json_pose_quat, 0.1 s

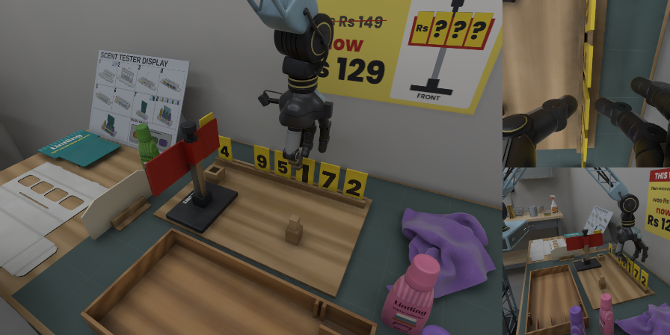R 773 -170 955, 8 1 -100, 98 21 8, 20, tips 0 -23 176, 30 63 178, 0 21 178, -30 63 178. Camera 262 -505 1349, 58 58 -57, 68 -73 -5
{"arm": {"position": [0.773, -0.170, 0.955], "rotation": [0.026, 0.630, 0.776, 0.030], "gripper": 0.020, "thumb": [0.000, -0.023, 0.176], "index": [0.030, 0.063, 0.178], "middle": [0.000, 0.021, 0.178], "ring": [-0.030, 0.063, 0.178]}}

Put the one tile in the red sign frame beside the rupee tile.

{"arm": {"gripper": 0.005, "thumb": [0.000, -0.013, 0.176], "middle": [0.000, 0.010, 0.174]}}
